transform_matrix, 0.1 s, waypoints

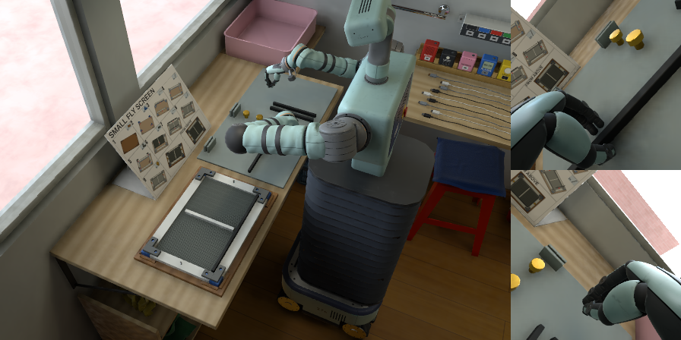R 458 -250 128, 10 0 -99, 99 0 10, 0, tips 13 37 104, 18 44 105, 4 41 105. L 384 -7 25, 0 -1 -100, -100 5 0, 24, tips 13 -21 104, 17 -58 105, 4 -57 105. Base. Camera -138 1202 1384, 28 -60 -75, -91 -42 0
right matrix: 0.002 0.994 0.105 0.458 1.000 -0.002 0.003 -0.250 0.004 0.105 -0.994 0.128; gripper: 0.000; thumb: 0.013 0.037 0.104; index: 0.018 0.044 0.105; middle: 0.004 0.041 0.105
left matrix: -0.055 -0.998 -0.005 0.384 -0.998 0.055 -0.006 -0.007 0.006 0.004 -1.000 0.025; gripper: 0.024; thumb: 0.013 -0.021 0.104; index: 0.017 -0.058 0.105; middle: 0.004 -0.057 0.105
base: 0.000 0.000 0.000

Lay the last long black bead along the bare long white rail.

right matrix: -0.003 0.995 0.099 0.458 1.000 0.003 -0.002 -0.250 -0.002 0.099 -0.995 0.127; thumb: 0.012 0.039 0.103; index: 0.018 0.042 0.104; middle: 0.003 0.040 0.104
left matrix: -0.056 -0.998 -0.005 0.384 -0.998 0.056 -0.003 -0.007 0.003 0.005 -1.000 0.025; gripper: 0.014; thumb: 0.013 -0.026 0.104; index: 0.017 -0.054 0.106; middle: 0.004 -0.052 0.105
